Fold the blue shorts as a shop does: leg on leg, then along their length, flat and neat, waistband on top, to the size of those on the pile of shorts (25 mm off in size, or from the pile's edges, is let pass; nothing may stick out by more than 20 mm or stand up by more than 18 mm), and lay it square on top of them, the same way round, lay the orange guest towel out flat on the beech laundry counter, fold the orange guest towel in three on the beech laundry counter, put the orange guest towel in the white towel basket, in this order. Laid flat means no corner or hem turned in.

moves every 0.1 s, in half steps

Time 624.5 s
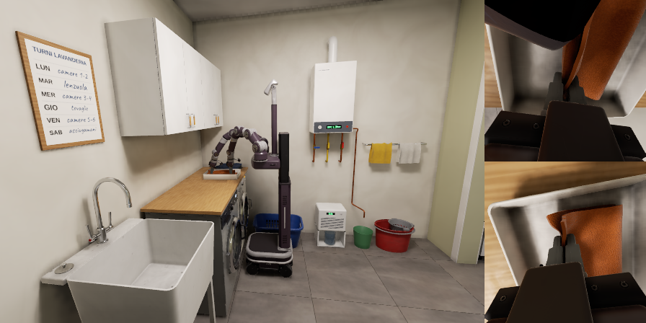C511 R415641809476595521516483597007e477535796 L468641801499598518516483597012e493528758

R498518482499500501500 L500518479
R499514486 L501516484
R499514489499500501500 L501514487
R500510492 L502512489
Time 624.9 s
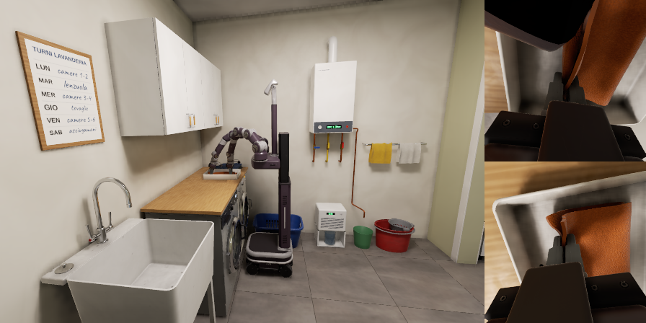C511 R415645806475595520516483597007e476538795 L467644798499599516516484597012e492530758

R500510492 L501512490
R500508492 L502510491
R500506494 L503506494
L503504494
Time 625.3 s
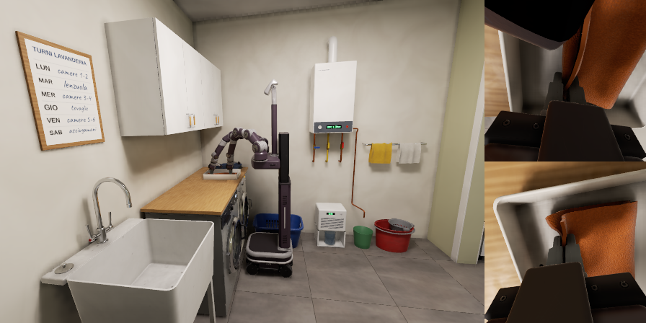C511 R414647805475595520516484597007e476540794 L467646796499599517516484597012e491531758

R501500499
hold
hold
R501498499497500500507 L503498497497500500510
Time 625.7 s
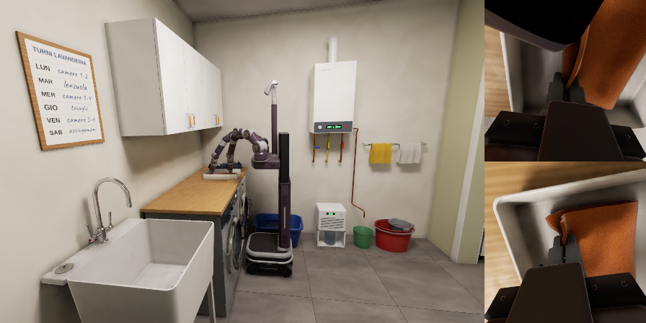C511 R414647805475595520516484597007e476540794 L467647796499599516516484597012e491531757

R500496497496500502513 L503498494494500500500
R501496496495500503500 L503498494
R503496494494500500507 L501496496496500502506
R503494494494500500500 L500494494494500500500
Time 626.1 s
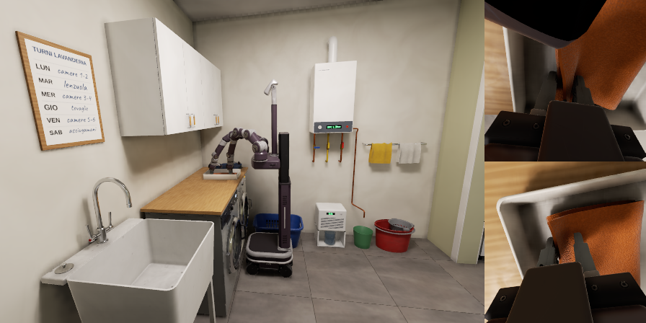C511 R414646804475595516516488598027e476539795 L467646795498599513517488598028e492531758

R503494494494500500506 L501494493494498500506
R501494493496500502500 L501492493494498500500
R501494493496500502500 L501492493494500500500
R501492493494500500500 L500492492496500502500
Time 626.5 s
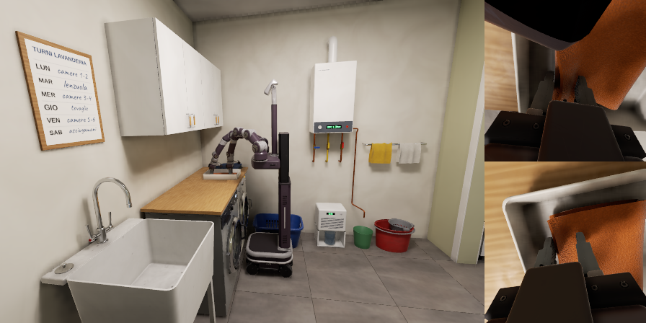C511 R414645803474596513517491598033e476538795 L467645794498600509516492598034e492530758

R501492493493500502500 L500492492496500502500
R501490490493500502500 L500490492494500500500
R501488490494500500500 L501490490493500502500
R501486490494500500500 L501488490493500502500
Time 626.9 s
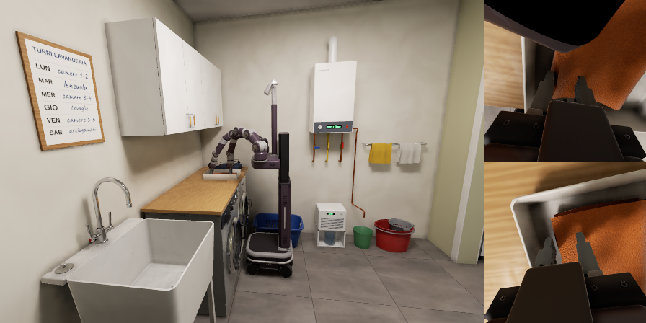C511 R414644801473596508517496599033e476537796 L467644792497600505516496599034e492529758

R501486490494500500500 L501486490494500500500
R500484492493500502500 L500484492494500500500
R500484492 L500484492494500500500
R501482493 L501484493496500502500
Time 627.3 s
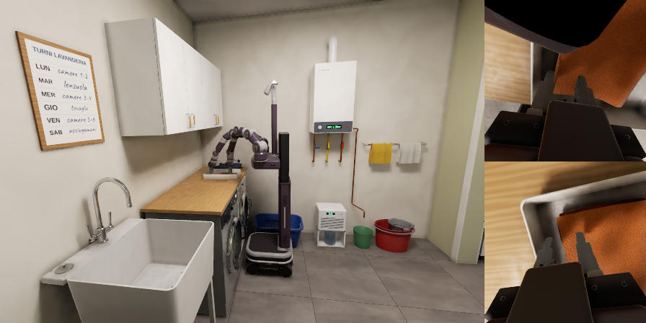C511 R413641800473596505517500599033e477534796 L466641791497600501516500599034e493527758

R503482494 L503482494
R503478494 L503478494
R503476494500500500503 L503476494500500500503
R501474496 L501474496
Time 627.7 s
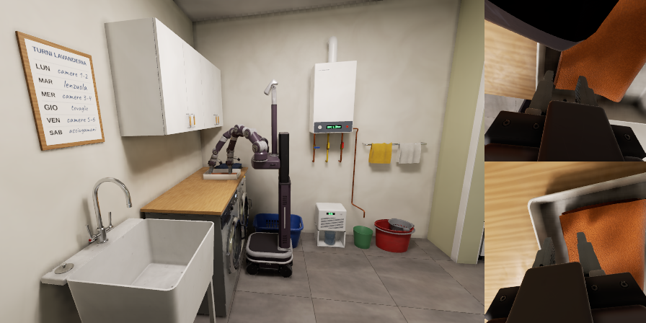C511 R413636799472596505517500599036e478531796 L466636790497600501516500599037e494524757

R501472496500500500504 L501474496500500500504
R503470497 L501472499
R504468498500500500505 L503468500500500500505
R506466500 L506466500
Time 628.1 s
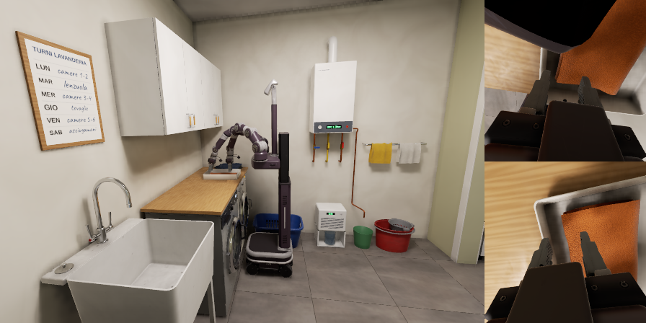C511 R414630799472596505517500599045e480527796 L467631790497600500516500599045e495520755

R506466500500500500505 L506464500500500500504
R506468500 L506468500
R506474500 L506474500
L504486498
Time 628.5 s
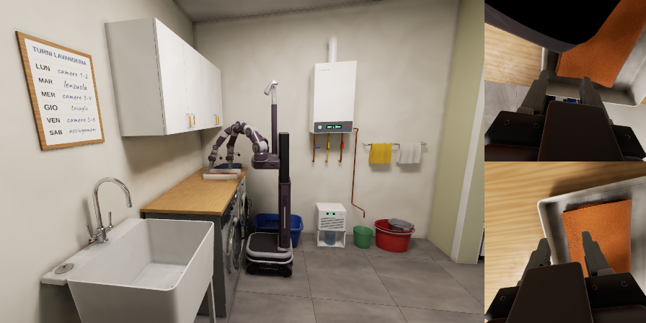C511 R414625799472596505517500599050e482523796 L467625790497600501516500599049e497516753

R503494500
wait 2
R501498499
hold
L503498497
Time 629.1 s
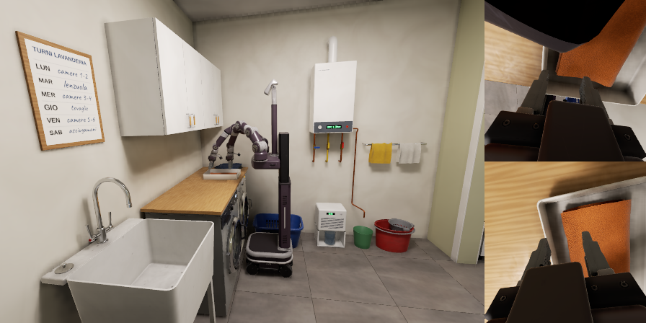C511 R414625799472596505517500599050e482522796 L467625790497600500516500599049e497515753

L501498496
hold
hold
hold
R501504499499500499489 L501506499500500500490
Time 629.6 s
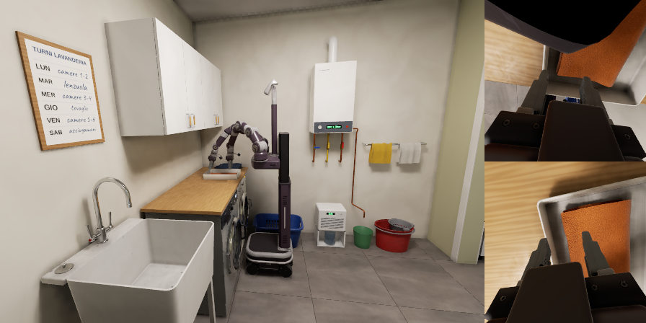C511 R414625799472596505517500599050e482522796 L467625790497600500516500599049e497515753

R499512499499498499479 L500514497500500500479
R496520499500498497500 L500520497
R496524499500500497489 L500524494500500500490
R496526499500500497500 L500526494
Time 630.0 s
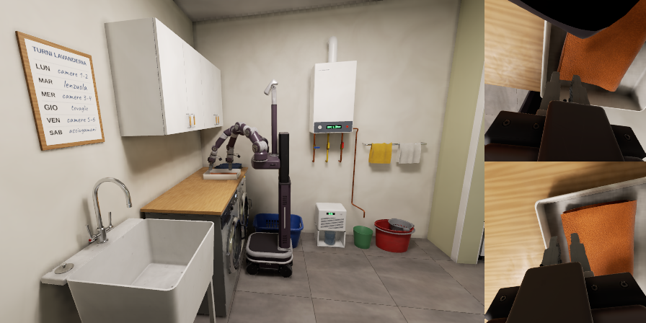C511 R413629799474597504516500599018e480526796 L467629790497600500516500599018e496518754

R496526499500500497491 L500526494501500501490
R496526499 L501526496
R497526500 L501526496
R497524500500500500500 L501526499
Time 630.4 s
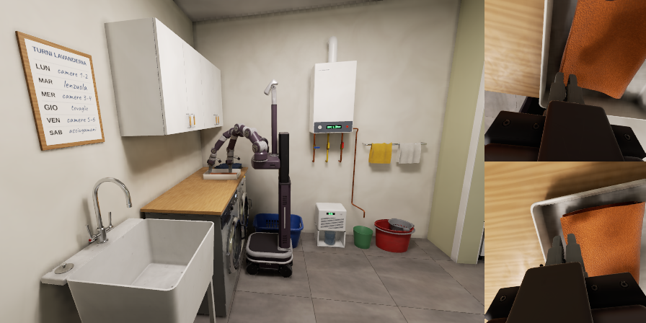C511 R412635799476597504516500599009e478532796 L467635789497600501516500599007e495522755

R499524499 L501526499
R497526497 L501528496
R500528497500500500503 L501528496
R499524499500500500503 L503526497
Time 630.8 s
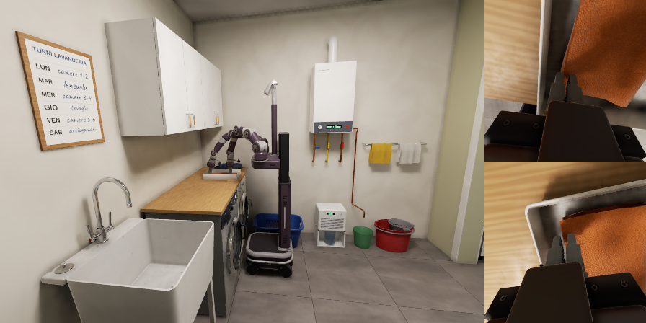C511 R411641799477597503516500599012e476537796 L467642788497600501516500599007e493526757

R499522499500500500503 L501524499500500500503
R499518499500500500496 L501520499500500500503
R500516497 L501516499
L503508497500500500497
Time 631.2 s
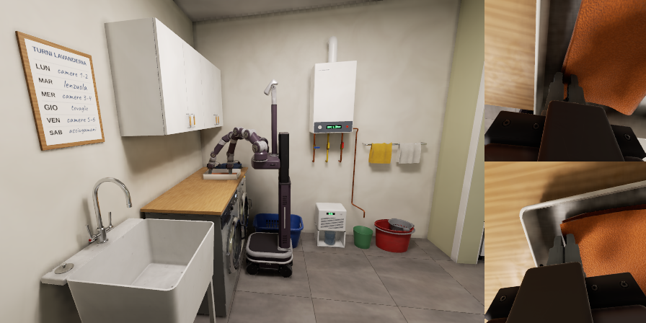C511 R411645799477597503516500599006e475541796 L467646789497600500516500599009e492530758

R504502498501500501497
R503498500
R501498499500500500507
hold
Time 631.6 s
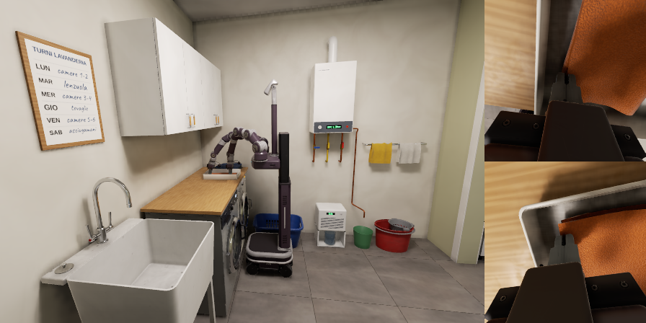C511 R411646799477597504516500599004e475541796 L467646788497600500516500599004e492530758

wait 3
R503498497
hold
R503498497
hold
hold
R501500499 L501500499
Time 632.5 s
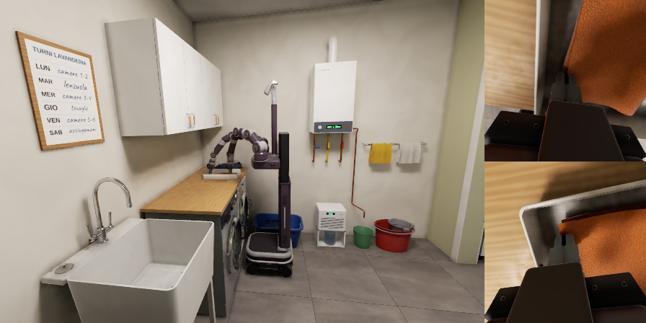C511 R411646799477597504516500599004e475541796 L467646788497600500516500599004e492530758

R501504499 L501504499
R501506499 L501506499
R501508499 L501506499
R501508499 L501506499
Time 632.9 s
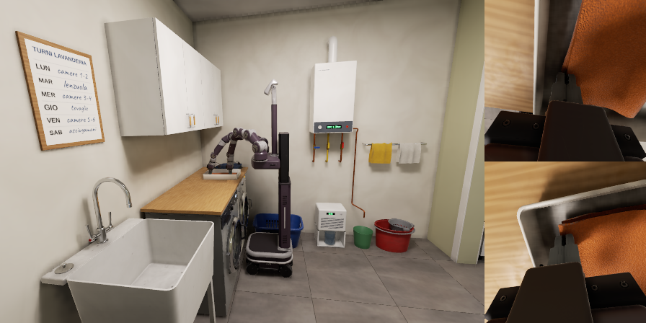C511 R411647799477597504516500599004e474542796 L467647788497600500516500599004e492531759

R503508497 L501506499
R503508497 L503506497
R501510499 L503506497
R503510500 L501506499
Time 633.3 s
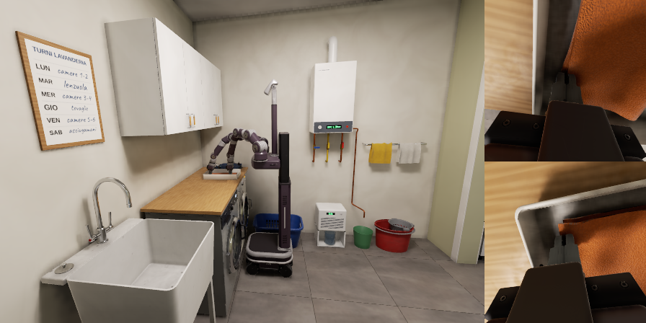C511 R411649799477597504516500599004e474544796 L467649788497600500516500599004e491532759

R503508500 L501504499
L501504499
R504508498
L501504499
L501504499
hold
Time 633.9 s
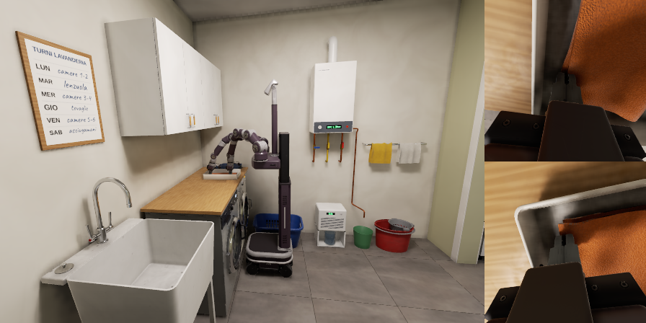C511 R411649799476597504516500599004e474544796 L467649788497600500516500599004e491533759

L501504499
hold
R503508500
hold
R503504500499500501504 L501500499
R504494501 L501490499500502500500
R506484503 L501478499500502500504
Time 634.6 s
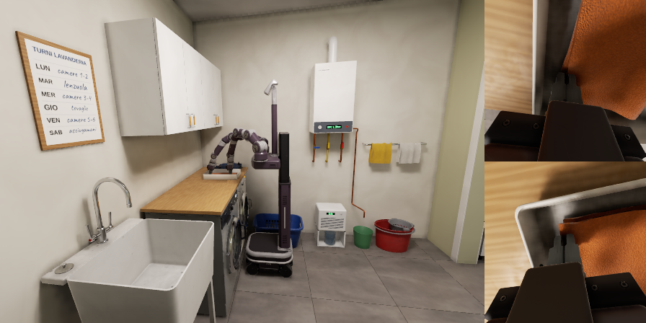C511 R411648799476597504516500599006e474543796 L467648788497600501517500599004e491532759

R504472504 L501470499
R503460503 L501462499
R506456500 L503456500
R506454500500500500503 L506452500
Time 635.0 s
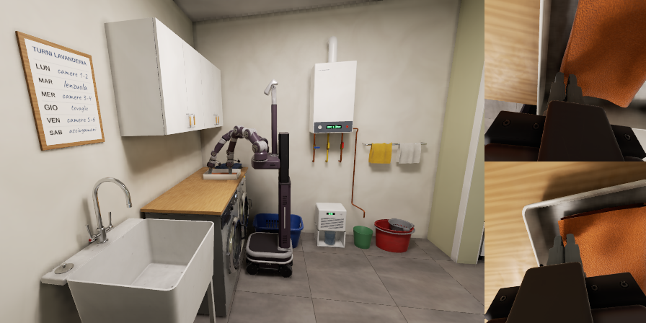C511 R412641800476597503516501599008e476537797 L467640789497600501517500599006e493526757

R507450501 L507452498
R507448501 L507450498500500500503
R508448500 L507448498
R513450504500500497517 L509448492500500503516
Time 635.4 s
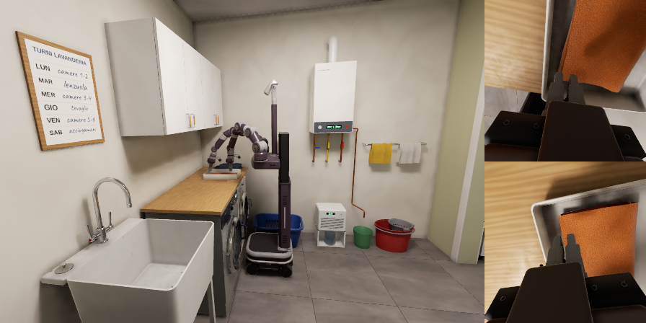C511 R413630800476597503516501599022e479529797 L468630788496600501517500599023e496519754

R520448510 L512448484
R531446517500500497515 L515448471500500503515
R544444523 L517446457500500503500
R554446530500500497515 L519446442500500503514
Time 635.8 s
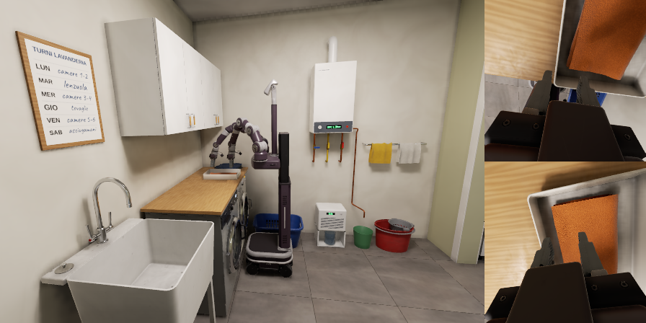C511 R420619805477597503516501599053e485519799 L471619782494600502517499599053e501509747

R561450531 L520450435500500503500
R564454528500500497515 L517454432499500504516
R562462523501500496500 L516460437
R563468519500500494504 L515468441499500501503
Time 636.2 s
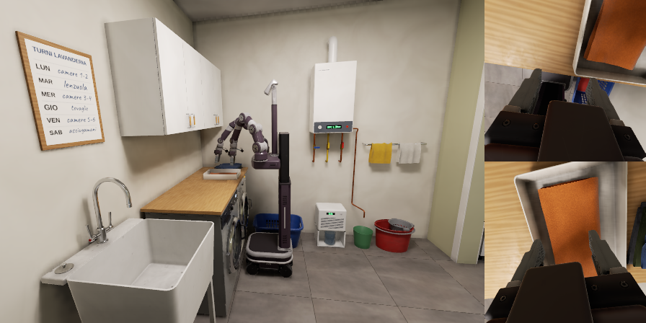C511 R432610810478598503516501599074e494507802 L474610769491600502517499599073e507498736

R567474512 L514476445500500503500
R570478506500500497504 L513478447499500504505
R577480504 L513480447499498504500
R582482501500500497504 L511482448499498504503
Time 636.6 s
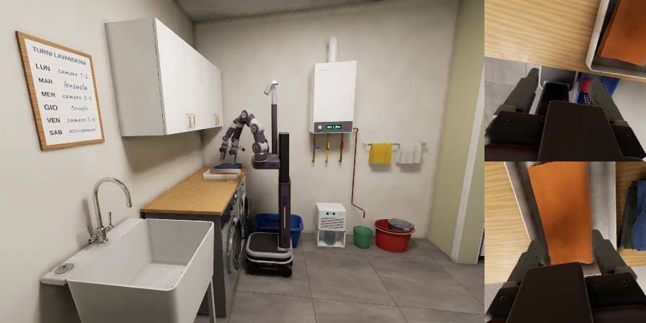C511 R447606812479598502516501599082e504499803 L477605758489599503517499599081e512493728

R585484498 L511482448499500504500
R585486498501502496504 L511484451499500504505
R582486498 L510486453
R578488497500500497504 L509488457500500503503
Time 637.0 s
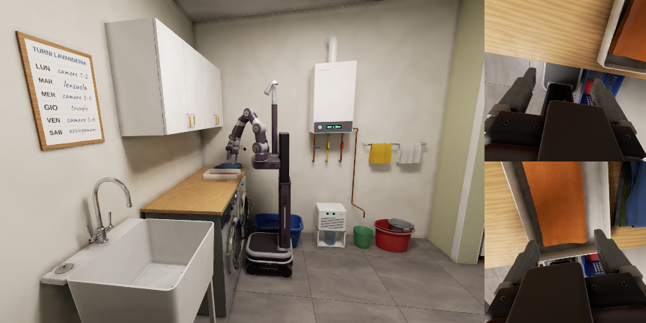C511 R464603811481598503517501599090e516492802 L479602748486599503517500599089e517490720

R572488497498500496500 L506488460499500504500
R564490498498500496504 L508490464499500504504
R554492500 L508490470499500504500
R538494499 L505492480
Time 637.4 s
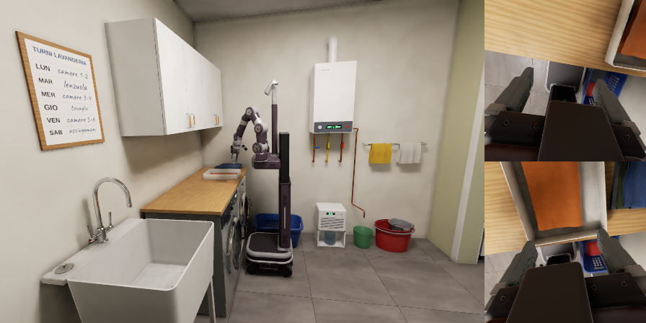C511 R476601811482598502516501599094e526488802 L480600741483599503517500599093e521488715

L501496490
hold
R500500500 L500500500500500500500
R500500500501500499500
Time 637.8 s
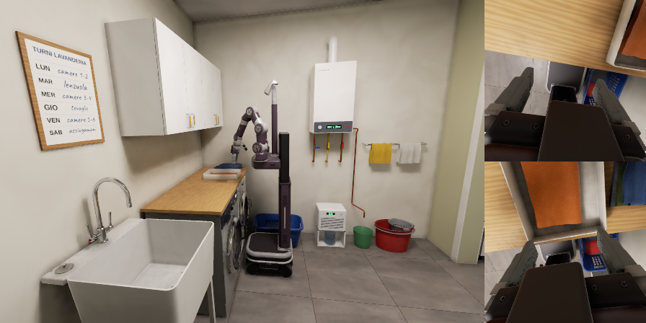C511 R477601811482598502516501599094e528488801 L480600741483599503517500599093e522487714

hold
hold
hold
hold
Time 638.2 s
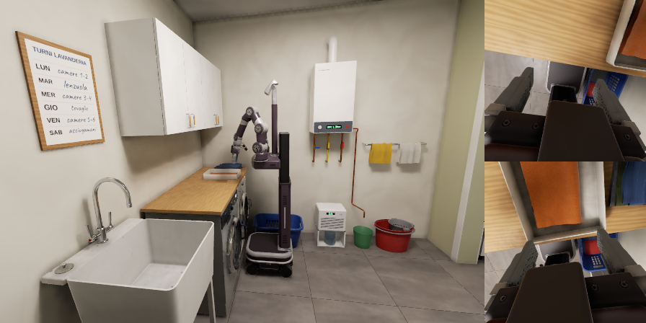C511 R477601811483598502516500599094e527488801 L480600741483598503517500599093e522487714

hold
hold
hold
hold
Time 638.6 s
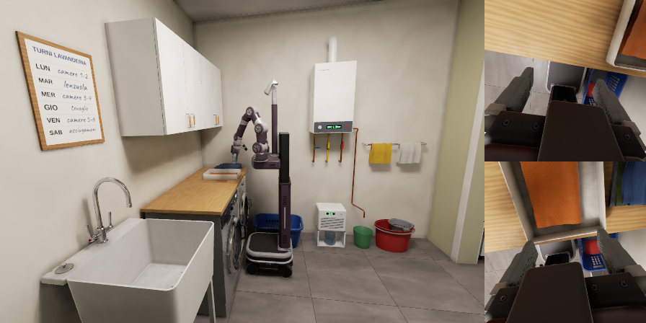C511 R477601811483598502516500599094e527488801 L480600741483599503517500599093e522487714

done
